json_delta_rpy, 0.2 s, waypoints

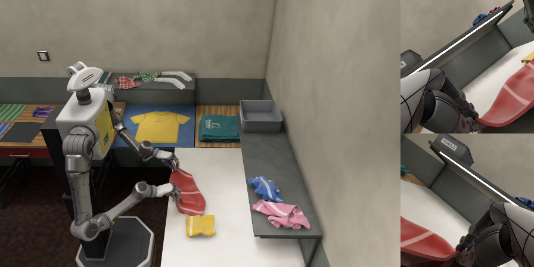R 479 -89 123, 48 15 -87, 83 26 50, 0, tips 17 41 135, 26 54 136, 7 57 136, -11 52 132. L 451 163 98, 51 -14 -85, -83 21 -52, 0, tips 17 -41 135, 25 -53 136, 7 -60 136, -11 -51 131. Base. Camera 629 -1286 1485, -1 80 -61, 100 1 0

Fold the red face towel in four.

{"right": {"position": {"x": 15.8, "y": -6.4, "z": 18.6}, "rotation": {"roll": -0.7, "pitch": 1.6, "yaw": -1.0}, "thumb": {"thumb_x": 4.9, "thumb_y": 35.6, "thumb_z": -16.9}, "index": {"index_x": -6.4, "index_y": -20.0, "index_z": -9.8}, "middle": {"middle_x": -1.2, "middle_y": -11.9, "middle_z": -6.0}, "ring": {"ring_x": 0.0, "ring_y": 0.5, "ring_z": -0.1}}, "left": {"position": {"x": 20.8, "y": 2.0, "z": 24.5}, "rotation": {"roll": 0.6, "pitch": 1.8, "yaw": 1.1}, "thumb": {"thumb_x": 5.0, "thumb_y": -35.0, "thumb_z": -17.0}, "index": {"index_x": -5.5, "index_y": 20.0, "index_z": -10.0}, "middle": {"middle_x": -0.9, "middle_y": 11.3, "middle_z": -5.6}, "ring": {"ring_x": 0.0, "ring_y": -0.1, "ring_z": 0.2}}, "base": {"forward": 0.2, "left": 0.0, "turn_left": 0.0}}
